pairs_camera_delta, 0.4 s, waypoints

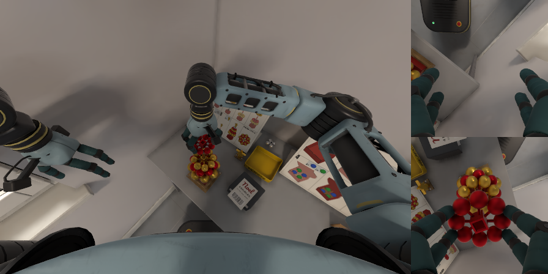R -10 18 471, 0 58 81, -89 37 -27, 61, tips 19 -39 131, 19 38 131, -19 39 131, -19 -39 131. L -329 85 375, 1 59 81, -100 3 -1, 103, tips 19 60 131, 19 -60 131, -19 -59 131, -19 59 131. Base. Head 0 54. Camera 701, 0 -58 -81

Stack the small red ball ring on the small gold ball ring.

R: position x=+2 y=+22 z=+30 rotation rx=+0.5 ry=+0.2 rz=+1.1 grip=-15 thumb thumb_x=+0 thumb_y=+8 thumb_z=+0 index index_x=-1 index_y=-13 index_z=-1 middle middle_x=-1 middle_y=-14 middle_z=-2 ring ring_x=-1 ring_y=+15 ring_z=-2 | L: position x=+0 y=+0 z=+0 grip=+1 index index_x=+0 index_y=+0 index_z=+0 middle middle_x=+0 middle_y=+0 middle_z=+0 ring ring_x=+0 ring_y=+0 ring_z=+0 | base forward=+0 left=+0 turn_left=+0.0
